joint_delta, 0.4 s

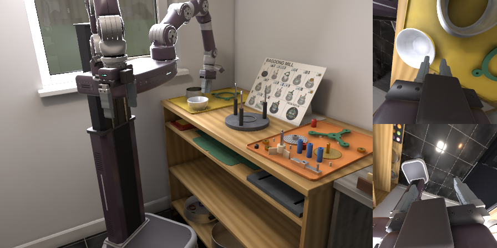R joints 43 5 20 121 0 34 -43, 273 -389 300, 0 0 -100, 0 -100 0, 94. L joints 82 55 13 96 -4 29 84, 100 540 94, -7 -21 -98, 30 93 -22, 28. Torso joints 871. Base. Camera 863 -1041 572, -46 81 -36, 88 48 -5

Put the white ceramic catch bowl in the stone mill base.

L501539517481493464506500 B500500500
